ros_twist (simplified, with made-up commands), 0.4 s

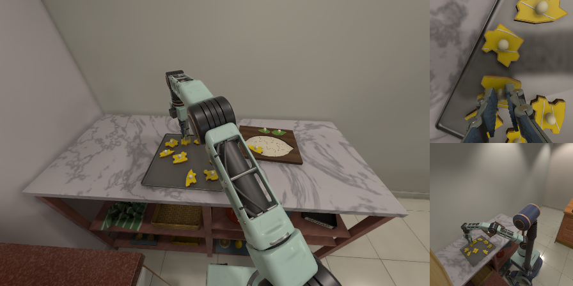R 620 328 68, 1 -1 -100, -74 -67 0, 16. Base. Camera 3 141 583, 74 5 -67, 6 -100 0

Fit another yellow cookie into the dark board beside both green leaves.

twist: {linear: {x: 0.025, y: -0.157, z: 0.067}, angular: {x: 0.00, y: 0.01, z: 0.45}}
gripper: {position: 0.014}
cmd_vel: {linear: {x: 0.000, y: 0.000}, angular: {z: 0.000}}
